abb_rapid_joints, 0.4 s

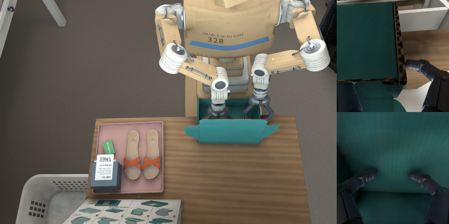R joints 115 -4 -119 90 -61 4 94, 452 -64 750, 26 -1 -97, 2 100 0, 58, tips 0 -37 137, 0 37 137. L joints 112 6 -116 118 -72 -26 109, 431 119 754, 52 -1 -85, 3 100 1, 44, tips 0 30 131, 0 -31 133. Torso joints 334. Base. Camera 1022 -125 2155, -42 -11 -90, -2 99 -11
T_ROB_R: MoveAbsJ [114.7,-3.6,-118.9,89.9,-61.2,4.4,94.4], vmax, fine, tool0;
T_ROB_R: g_MoveTo 57.8;
T_ROB_R: Set_thumb [0.0,-37.3,136.6];
T_ROB_R: Set_index [0.0,37.2,137.3];
T_ROB_L: MoveAbsJ [111.9,6.3,-116.0,118.5,-71.5,-26.4,109.4], vmax, fine, tool0;
T_ROB_L: g_MoveTo 44.3;
T_ROB_L: Set_thumb [0.0,30.0,131.3];
T_ROB_L: Set_index [0.0,-30.9,133.1];
Set_torso [333.8];
Set_base [0.0,0.0,0.0];

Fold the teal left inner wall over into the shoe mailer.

T_ROB_R: MoveAbsJ [113.6,-3.7,-119.5,89.6,-60.4,3.6,94.4], vmax, fine, tool0;
T_ROB_R: g_MoveTo 58.8;
T_ROB_R: Set_thumb [0.0,-37.2,137.6];
T_ROB_R: Set_index [0.0,39.0,139.0];
T_ROB_L: MoveAbsJ [113.2,3.2,-120.3,121.3,-71.1,-31.3,115.6], vmax, fine, tool0;
T_ROB_L: g_MoveTo 29.5;
T_ROB_L: Set_thumb [0.0,24.9,128.1];
T_ROB_L: Set_index [0.0,-20.7,127.7];
